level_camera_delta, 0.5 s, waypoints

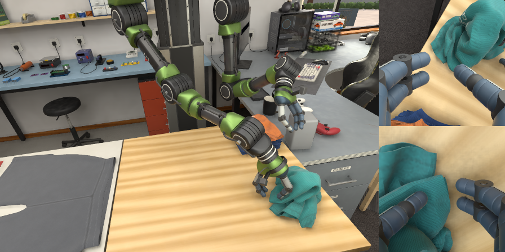R 230 598 483, 10 99 -6, -85 12 51, 31, tips 0 -25 145, 12 23 147, -12 24 147. L 349 465 665, 21 77 -60, -85 -16 -51, 26, tips 0 22 146, 12 -21 147, -12 -21 146. Base. Camera 632, -4 55 84, 100 7 0

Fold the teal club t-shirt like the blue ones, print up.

R501515498500500500500t500499500i500500500m500500500 L500500500500500500499t500500500i500500500m500499500 B500500500
